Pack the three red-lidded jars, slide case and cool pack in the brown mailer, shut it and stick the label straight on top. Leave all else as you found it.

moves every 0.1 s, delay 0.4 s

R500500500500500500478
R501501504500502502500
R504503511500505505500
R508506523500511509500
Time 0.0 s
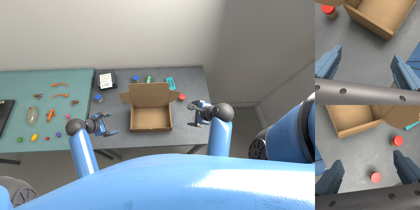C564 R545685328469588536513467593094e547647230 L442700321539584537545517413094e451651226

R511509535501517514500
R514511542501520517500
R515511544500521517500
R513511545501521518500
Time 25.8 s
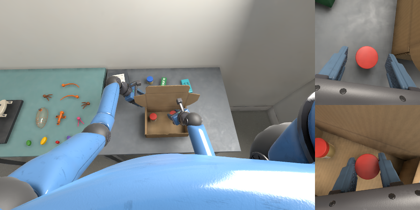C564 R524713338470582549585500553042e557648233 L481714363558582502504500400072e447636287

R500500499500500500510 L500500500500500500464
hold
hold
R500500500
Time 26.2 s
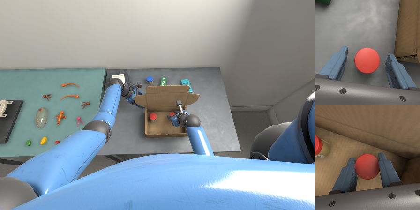C564 R524716338470582549585500553042e557648234 L482716363558582502504500400072e447636288

hold
hold
R500499500
hold
hold
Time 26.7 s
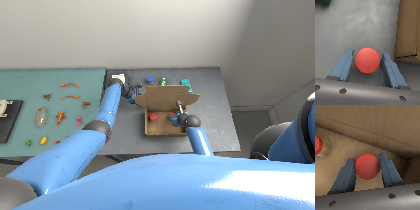C564 R524716338470582549585500553052e557648233 L482716363558582502504500400042e447636288

L500499500500500500490
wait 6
R500493500 L500492500
R501484499 L500483500
R501470497 L498470500
R502459496500498500513 L493460500
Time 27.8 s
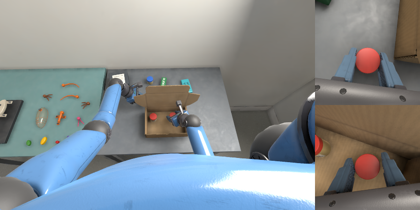C564 R524715338470582549585500553052e557648233 L482716363558582502503500400041e447636288

R506462494500491501500 L476466503
R510472492500483501500 L461480503
R512483491500478501500 L459489492
R513491491501475502500 L468494474
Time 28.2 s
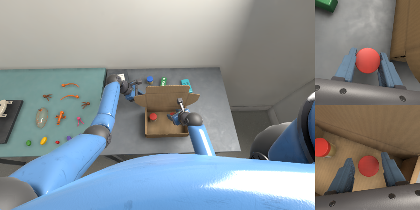C564 R524701337468582548583500556052e557648231 L479702363557582502504500400041e446639283

R515494489501473503500 L485494455
R517494487501473503500 L501491443
R520495487501473502500 L513490438
R523498488501473502500 L521490441
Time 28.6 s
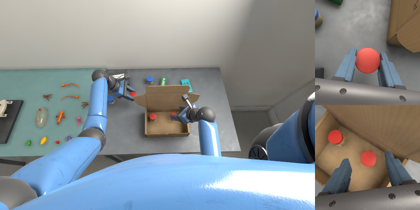C564 R529695333454581537564501577065e551648231 L465697358558582502504500400041e441642278

R527506494500473503500 L534492451
R532516502500475504500 L546495463
R536523509501481505500 L556497478
R536525512501487505500 L561498489
